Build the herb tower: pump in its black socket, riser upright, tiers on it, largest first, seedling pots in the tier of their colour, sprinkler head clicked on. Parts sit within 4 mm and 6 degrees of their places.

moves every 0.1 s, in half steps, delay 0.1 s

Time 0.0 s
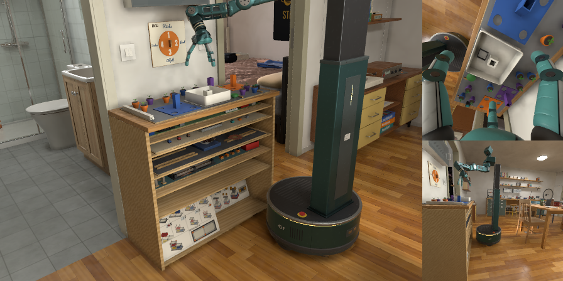C521 R493563697500600500440500580148t500416653i573542653m427542653e547492708

hold
R499504504502498501500
R496516517508490506500
R493536539515476513500
R491550558521462518500
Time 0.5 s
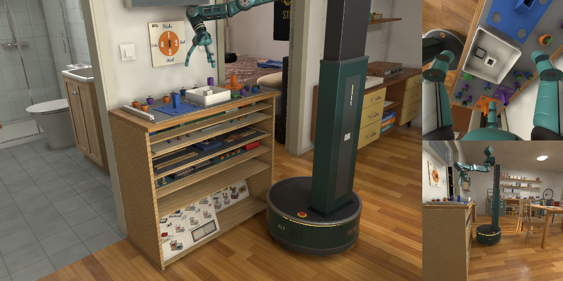C521 R492567701495600505434493575148t500416653i573542653m427542653e548495708

R494556569526454516500
R495550567526454514500
R498536552521464510500
R501520531513478503500
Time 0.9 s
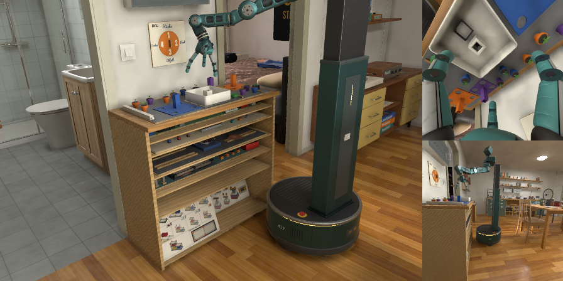C521 R491577714482597518417475550148t500416653i573542653m427542653e551506709

hold
hold
hold
hold
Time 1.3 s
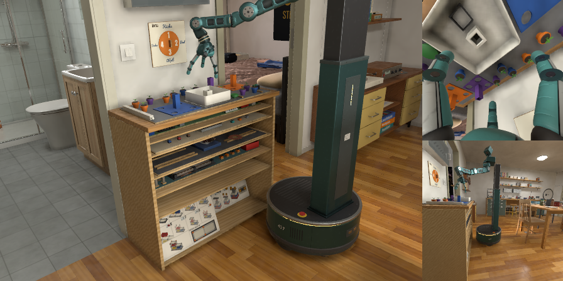C521 R491578716481596519415474546148t500416653i573542653m427542653e551506709

R503510514505492503500t500504500i497498500m503498500
R507522529509482504500t500509500i492495500m508495500
R513536548511470504500t500512500i490494500m510494500
R516542560515462505500t500510500i491495500m509495500
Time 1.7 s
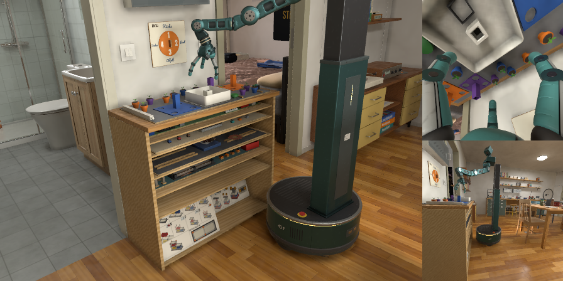C521 R491581721476595522411470534134t500424653i565538653m435538653e555512710

R525548570518456506500t500507500i491495500m509495500
R531544573520452506500t500505500i491495500m509495500
R544536574522450505500t500505500i491495500m509495500
R555528569521448503500t500506500i491495500m509495500
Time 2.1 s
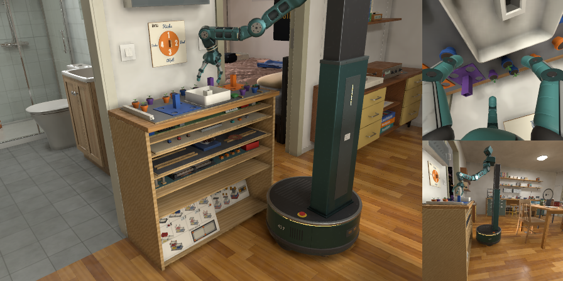C521 R497590736465591524407464498112t500433653i555532653m445531653e567529713

R572518563520452499500t500507500i490494500m510494500
R583508557518454498500t500508500i490494500m510494500
R596500552513458495500t500508500i490494500m510494500
R604496548510462491500t500508500i490494500m510494500
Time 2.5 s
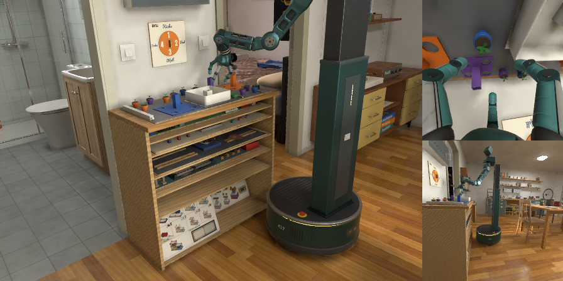C521 R514592748458588522413468464088t500442653i543525653m457525653e586546714

R608494543508468490500t500508500i496497500m504497500
R611492538505470486500t500508500i495497500m505497500
R613490535503474485500t500510500
R614488533502476483500t500503500i494497499m506497499
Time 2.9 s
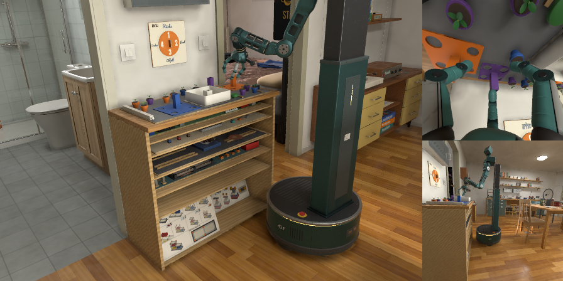C521 R534591756461591517420475446073t500451653i537522653m463522653e600553714

R613490527503478479500t500516496i477487492m522487492
R610492522503480477500t500504500i499500500m501500500
R593508513501486479500t500510498i493496498m507496498
R573528504498494484500t500497501i511507503m489506503
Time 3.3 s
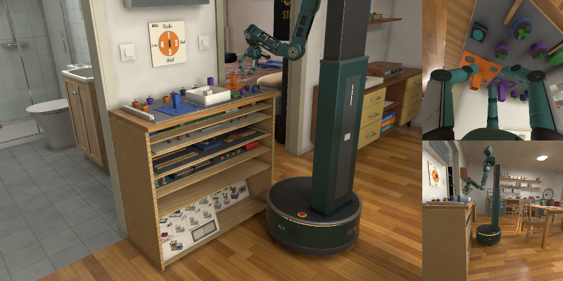C521 R558589761472595513426487434049t500462652i526515650m474515650e613557713

R541540499497498488500t500498501
R518540496
R503526497
R500510498500502500500
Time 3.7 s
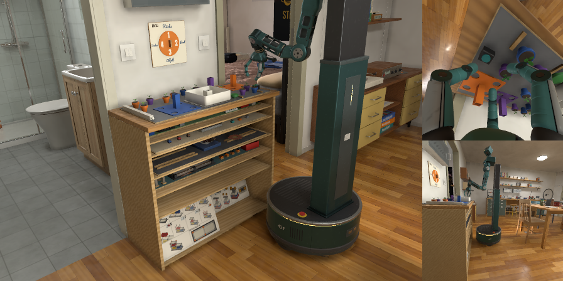C521 R566597761478597511427491433062t500460653i534520652m466520652e620558710

hold
hold
hold
Rt500488500i487492501m513492501
hold
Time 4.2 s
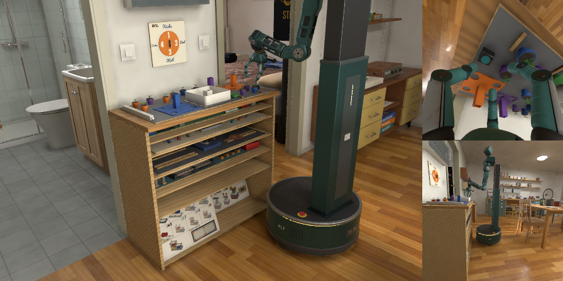C521 R566597761478597511426491433062t500458653i533519653m467519653e620558710

R500500500i486492500m514492500
hold
hold
hold
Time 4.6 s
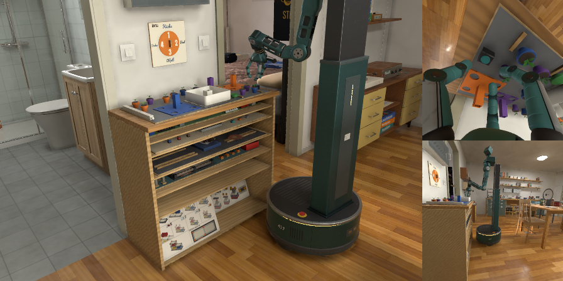C521 R566597761478597511426491433047t500448653i519511653m481511653e620558710

hold
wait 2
R500518502
R499536504500500498500
R499546504
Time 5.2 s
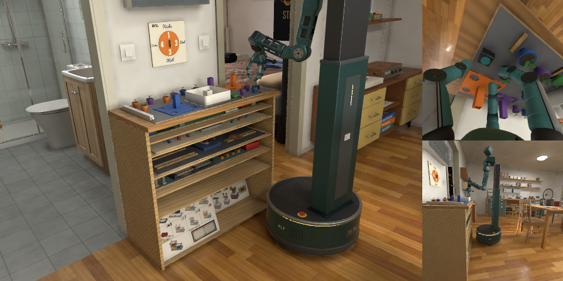C521 R566601761479597511426491433047t500448653i519511653m481511653e620558710

R499544502
R500538500
R500530500
R500520500
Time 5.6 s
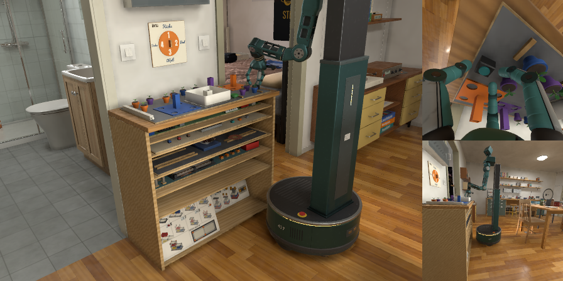C521 R565609761479597511426492433047t500448653i519511653m481511653e621558710

R500514500
hold
hold
hold
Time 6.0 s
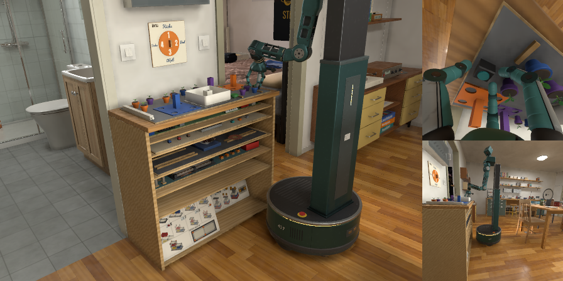C521 R565611761479597511426491433047t500448653i519511653m481511653e621558709

Rt500513500i495497500m505497500
hold
Rt500513500i495497501m505497501
Rt500512499i495497500m505497500
Ri494497500m506497500
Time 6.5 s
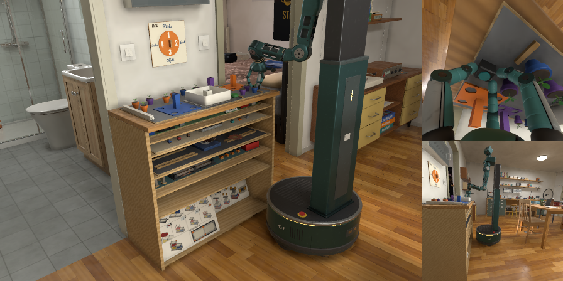C521 R565611761479597511426491433032t500460653i515509653m485508653e621558709

Rt500512499i494496499m506497499
Rt500513498i493496498m507496498
Rt500514497i492496497m507496497
Rt500517495
Rt500518494
Rt500519494i493496497
hold
R500498500
R500486500
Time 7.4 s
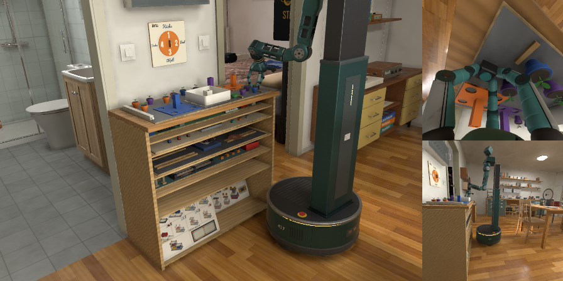C521 R566611761479597511426492433027t500464654i513507655m487508655e621558709

R498470500
R491454504501504504500
R481446506502510508500
R462444513504520516500
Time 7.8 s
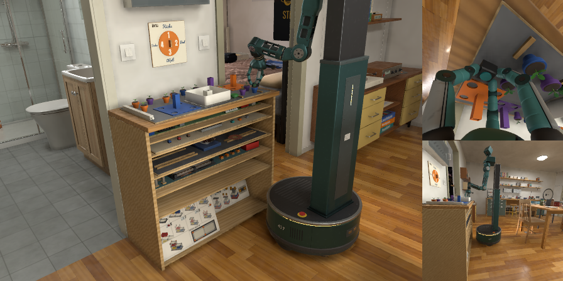C521 R564604762477597512425490435027t500464654i513508655m487508655e619558710

R439448518506530525500
R421458521507538531500
R411468517505542532500
R408478509501544533500
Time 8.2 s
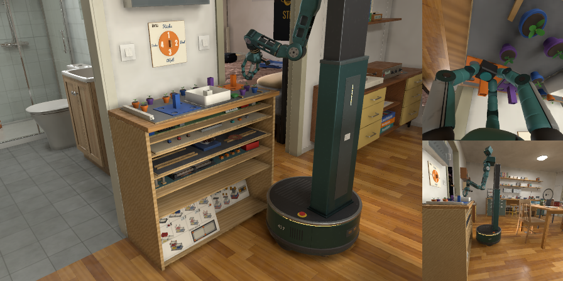C521 R551594766464591522415478452027t500464654i513508655m487508655e611556714

R408486501499544531500
R410492494497544530500
R413496487494544526500
R417500480491546525500
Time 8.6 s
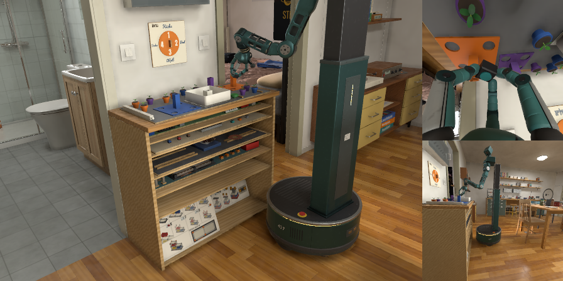C521 R532591766455582534411459481027t500464654i513508655m487508655e599552717

R422500475491548523500
R432500471488550519500
R441500468486552518500
R451500464483552514500
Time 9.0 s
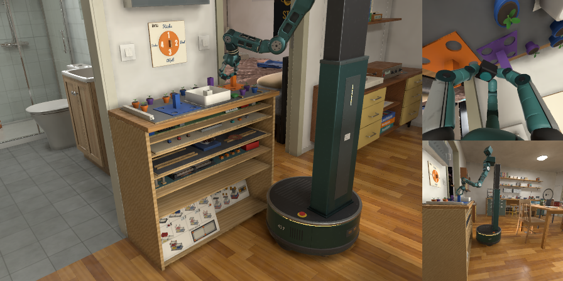C521 R516591761457579544417446515027t500464654i513508655m487508655e587546717

R458500461480554511500
R465496457479556509500
R473494455481556506500
R482494451481556505500
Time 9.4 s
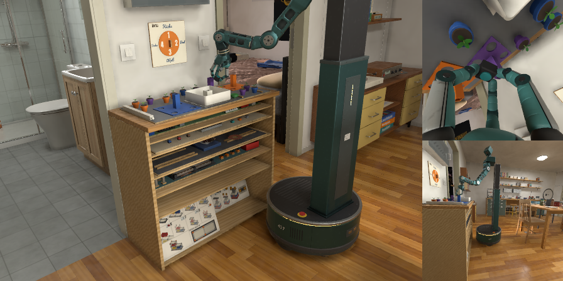C521 R508591752470582548434445552027t500464654i513508655m487508655e577539717

R487492445480556501500
R493492442480558501500
R494490440479558499500
R500490436479558499500
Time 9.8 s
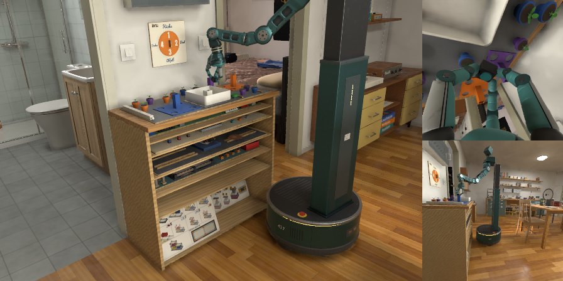C521 R506590741488588545462454580027t500464654i513508655m487508655e570533716

R502488436479558499500
R505490433479558499500
R505492433481558498500
R505494435481560498500
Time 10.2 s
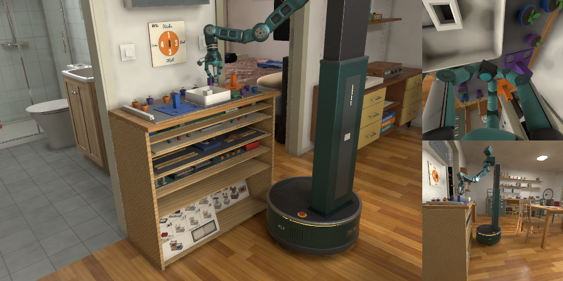C521 R507588727506594533498467594027t500464654i513508655m487508655e568531713

R503494436481560498500
R504496437481560498500
R502498440481560498500
R500502440479560499500
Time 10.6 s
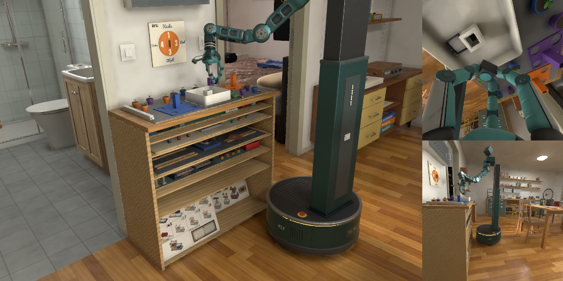C521 R508587713518597515538479590027t500464654i513508655m487508655e570533711

R497506443479558497500
R496518449481550496500
R495530460483540498500
R498538476490524500500
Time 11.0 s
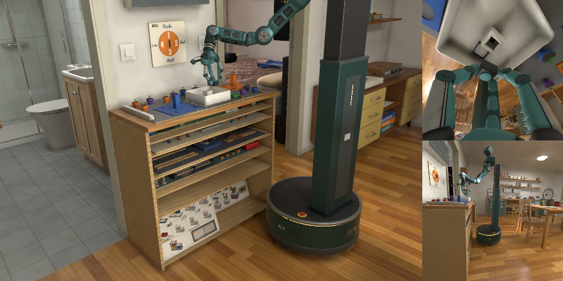C521 R507590701522597494569489571027t500464654i513508655m487508655e573536710

R500538492496510501500
R500524500
hold
hold
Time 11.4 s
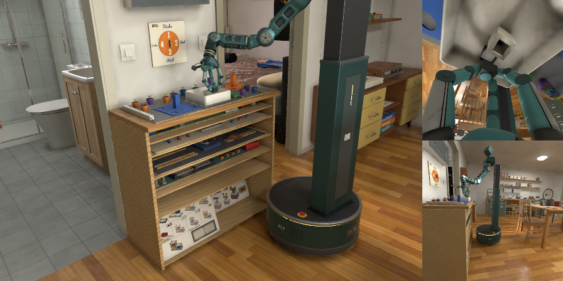C521 R507596699521597489575491566027t500464654i513508655m487508655e573537710

hold
hold
R500510500500500498500
R500522500499500496500
R500530500
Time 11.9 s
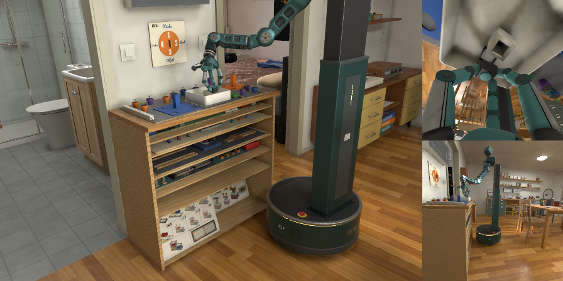C521 R507597699522597489574491566027t500464654i513508655m487508655e573536710

R500530500
R500526500
R500522500
R500518500
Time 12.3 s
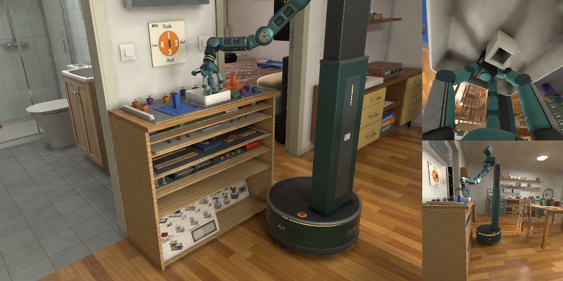C521 R507603699523597489574490566027t500464654i513508655m487508655e572535710

R500516500
R500514500
R500512500
hold
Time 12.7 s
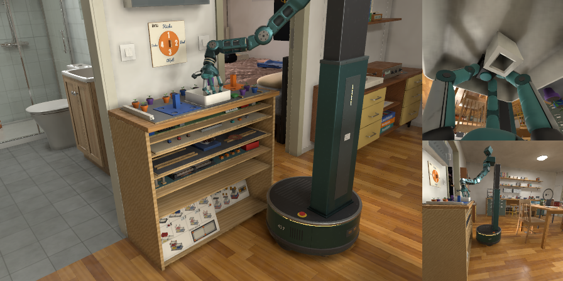C521 R507606699523597488574490566027t500464654i513508655m487508655e571534710

hold
Rt500490500i504503500m495503500
Rt500488500i505503500
Rt500488500
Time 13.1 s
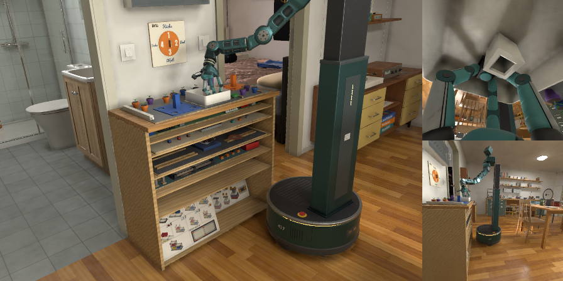C521 R507607699523597488574490566031t500461654i514508654m486508654e571534710

Rt500489499i506503500m497502500
Rt500497499i506503501m500500501
Rt500501500i505503502m501499500
Ri500500501
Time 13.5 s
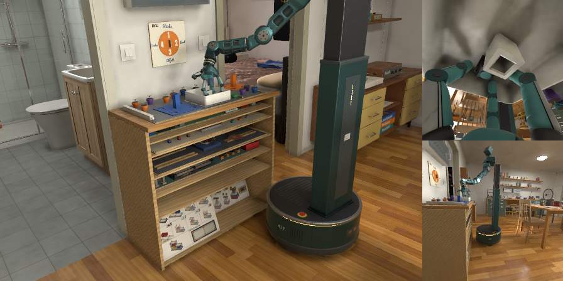C521 R507607699523597489574490566046t500449653i520511655m482510655e571534710

Rt500503500i498499499m500500499
Rm499501499
Ri499500498m498501499
Ri500500498m499501498
hold
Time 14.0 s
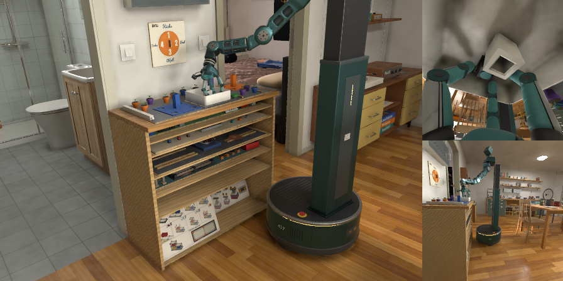C521 R507607699523597488574490566042t500453653i518511654m482510654e571534710

R500498500m498501499
R500488500m497502499
R500478500m496502500
R502472500m497502501
R500468500m500500501
